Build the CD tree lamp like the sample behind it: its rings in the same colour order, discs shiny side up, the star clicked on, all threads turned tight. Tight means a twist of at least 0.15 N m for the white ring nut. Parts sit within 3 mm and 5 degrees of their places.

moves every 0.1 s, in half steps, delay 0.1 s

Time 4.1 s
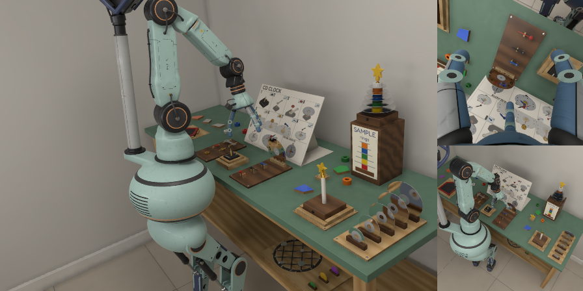C523 R509644610515597481460523589142t500418647i571541647m429541647e446518599

R469522619524490495500
R469522619522490496500t500505500i495497500m505497500
R475524619521492498500t500512500i490494500m510494500
R481526619519492499500i490494500m510494500
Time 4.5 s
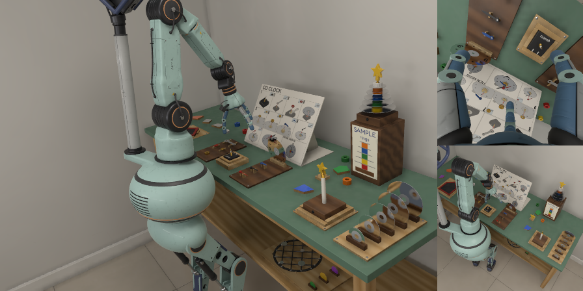C523 R502649639520598499454511588136t500424647i566538647m434538647e451519603

R488532620515494501500t500510499i491495499m509495499
R495536620514494503500t500506500i491495500m509495500
R499538620514494503500t500505500i490495500m510495500
R500536618512496504500t500505500i490494500m510494500
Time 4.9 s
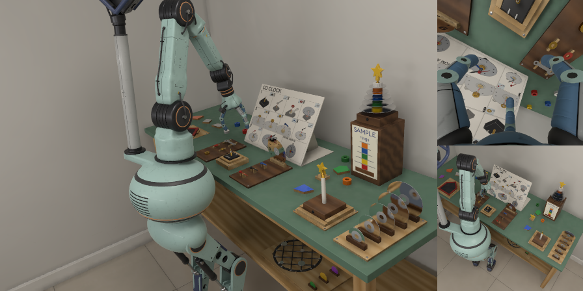C523 R500655662519598508451503587114t500434647i556532647m444532647e458523613

R499538618511496502500t500507500i490494500m510494500
R500538618511496502500t500508500i490494500m510494500
R501538620511496502500t500508500i490494500m510494500
R502538617511496502500t500508500i490494500m510494500
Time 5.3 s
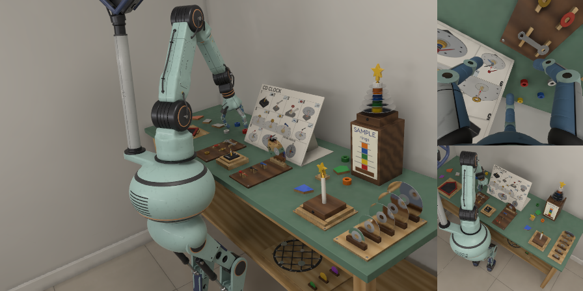C523 R500664691517597516448495585087t500443647i542524647m458524647e466534634

R500538618512496504500t500508500i490494500m510494500
R502536615510496503500t500509500i489494500m511494500
R505536607510496503500t500511500i490494500m510494500
R509536591510496503500t500512500i495497500m505497500
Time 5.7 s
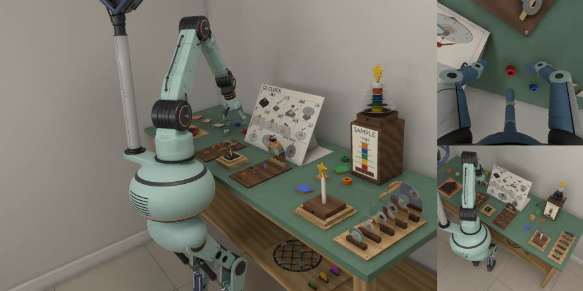C523 R500671713515597522447489584065t500452647i532518647m468518647e469543646

R519536555t500512500i496498500m504498500
R524532523504498499500t500505500
R517518506t500507498i488493496m512493496
Rt500505500i499500500m501500500
